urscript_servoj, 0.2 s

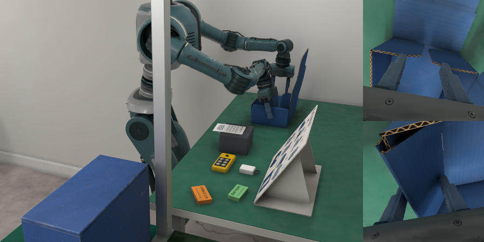R joints 65 4 -88 82 47 -87 92, 472 43 56, 29 -7 -95, 22 97 0, 50. L joints 55 39 -56 84 63 -98 -68, 510 256 94, -2 1 -100, 97 -22 -2, 54. Torso joints 438. Base. Camera 382 -1747 753, -15 91 -39, 99 17 0
servoj([1.1261, 0.0703, -1.5317, 1.4234, 0.8269, -1.5198, 1.5989]) # right
rq_move(138) # right
servoj([0.9582, 0.6850, -0.9793, 1.4677, 1.0946, -1.7036, -1.1787]) # left
rq_move(130) # left
set_torso([0.438])
set_base([0.000, 0.000, 0.0000])

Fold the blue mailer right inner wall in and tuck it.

servoj([1.1265, 0.0676, -1.5317, 1.4164, 0.8281, -1.5194, 1.5956]) # right
rq_move(139) # right
servoj([0.9437, 0.6725, -0.9898, 1.4345, 1.0903, -1.6844, -1.1936]) # left
rq_move(203) # left
